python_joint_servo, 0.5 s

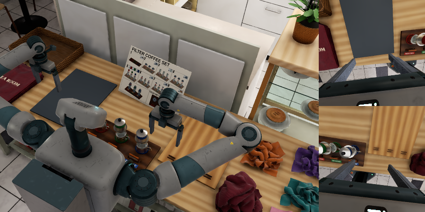R joints 99 41 -79 134 -73 96 -81, 413 -155 233, 0 1 -100, -5 -100 -1, 128. L joints 108 87 -90 114 99 -106 28, 422 543 235, 0 0 -100, 0 -100 0, 128. Torso joints 645. Base. Camera -389 -498 1381, 62 29 -73, 46 -89 3
right.servo_j([1.733, 0.709, -1.379, 2.347, -1.278, 1.682, -1.422])
right.gripper.move(0.128)
left.servo_j([1.888, 1.523, -1.567, 1.994, 1.721, -1.854, 0.495])
left.gripper.move(0.128)
torso.move(0.645)
base.move(0.000, 0.000, 0.000)

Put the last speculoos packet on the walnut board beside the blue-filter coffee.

right.servo_j([1.738, 0.782, -1.390, 2.328, -1.281, 1.700, -1.513])
left.servo_j([1.887, 1.523, -1.568, 1.993, 1.720, -1.854, 0.494])
